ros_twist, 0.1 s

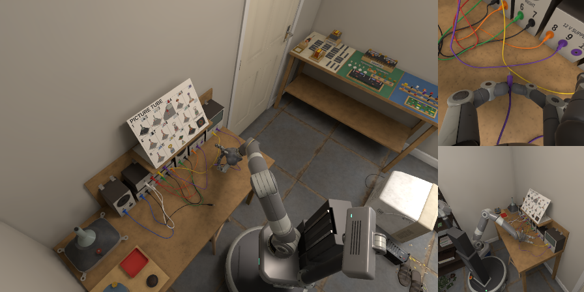R 443 -446 80, 63 4 -77, 8 -100 2, 4, tips 0 -16 158, 30 126 156, 0 11 161, -30 123 159. Camera 449 423 1460, 0 -59 -81, -99 -10 7

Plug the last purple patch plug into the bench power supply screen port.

twist: {linear: {x: 0.066, y: -0.179, z: -0.005}, angular: {x: 0.14, y: 0.07, z: -0.90}}
gripper: {position: 0.000}
thumb: {thumb_x: 0.000, thumb_y: 0.000, thumb_z: 0.000}
index: {index_x: 0.000, index_y: 0.000, index_z: 0.000}
middle: {middle_x: 0.000, middle_y: 0.000, middle_z: 0.000}
ring: {ring_x: 0.000, ring_y: 0.000, ring_z: 0.000}
